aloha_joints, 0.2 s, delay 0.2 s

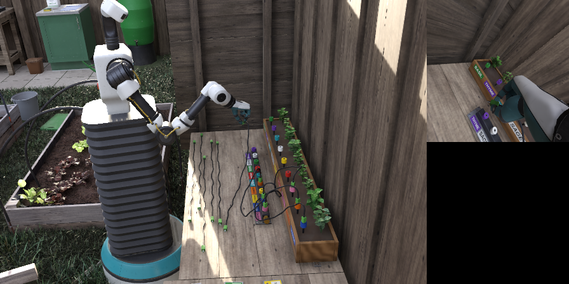R joints 26 11 109 23 -89 -11, 554 -236 187, 16 4 -99, 93 33 16, 0, tips 17 37 124, 16 58 125, 7 45 63, -11 43 56, -22 42 51. Torso joints 420. Base. Camera 118 -2049 1066, 14 87 -47, 98 -19 -6
[0.456, 0.185, 1.897, 0.407, -1.548, -0.199, 0.00, 0.017, 0.037, 0.124, 0.016, 0.058, 0.125, 0.007, 0.045, 0.063, -0.011, 0.043, 0.056, -0.022, 0.042, 0.051, 0.420, 0.000, 0.000, 0.000]

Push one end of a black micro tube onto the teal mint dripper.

[0.549, 0.157, 1.785, 0.303, -1.511, -0.536, 0.00, 0.019, 0.062, 0.113, 0.021, 0.033, 0.113, 0.007, 0.045, 0.063, -0.011, 0.043, 0.056, -0.022, 0.042, 0.051, 0.420, 0.000, 0.000, 0.000]
